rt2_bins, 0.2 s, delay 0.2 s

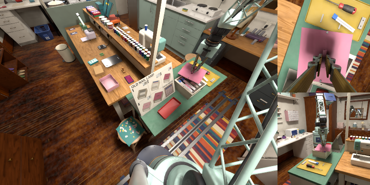R 849 123 972, -3 0 -100, -19 -98 1, 13. Base. Camera 42 245 1565, 48 27 -84, 50 -87 0

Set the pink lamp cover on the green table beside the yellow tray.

0 163 138 127 128 128 151 255 128 128 128
